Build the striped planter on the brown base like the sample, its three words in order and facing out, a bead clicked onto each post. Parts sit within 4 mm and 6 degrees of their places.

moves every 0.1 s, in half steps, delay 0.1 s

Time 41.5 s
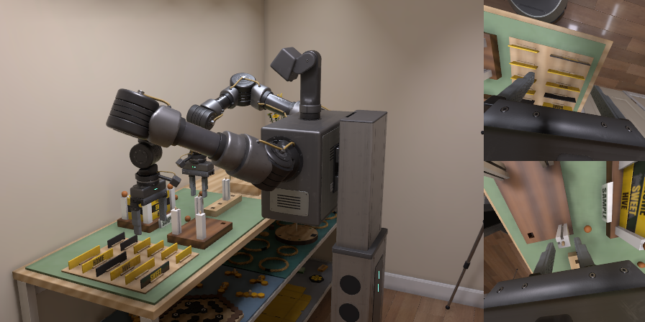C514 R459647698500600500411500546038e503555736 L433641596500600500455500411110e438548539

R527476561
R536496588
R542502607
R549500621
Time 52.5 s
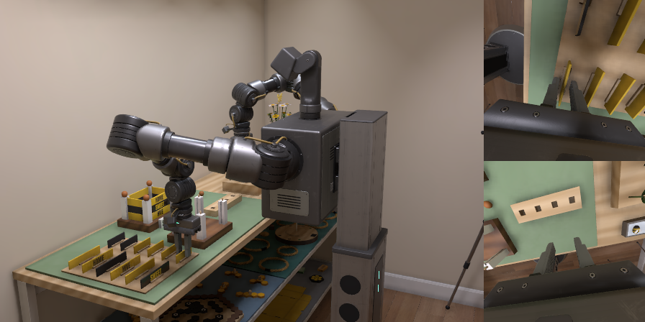C514 R499638748500600500546500589038e553551771 L452676623500600500411500545022e425570582

hold
hold
hold
hold
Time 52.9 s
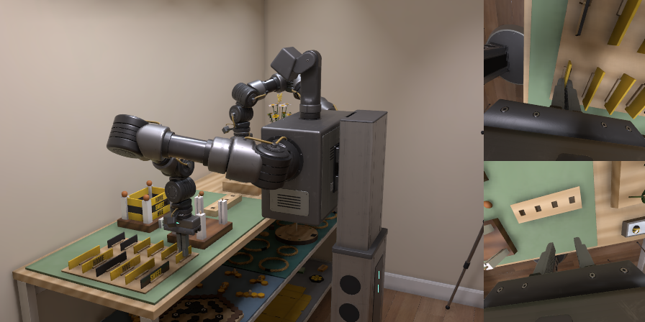C514 R499638748500600500546500589038e553551771 L452676623500600500411500545003e425570582

L500478500
L501454502500502500500
L505424512500508500500
L508404525500518500500e525416502
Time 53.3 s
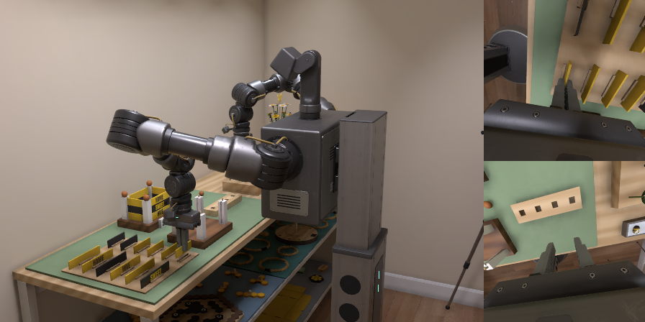C514 R499638748500600500546500589038e553551771 L452670624500600500411500546003e425567581

L512392545500530500500e536408517
L517398562499542498500e540416534
L522412584499556498500
L528434603500568500500
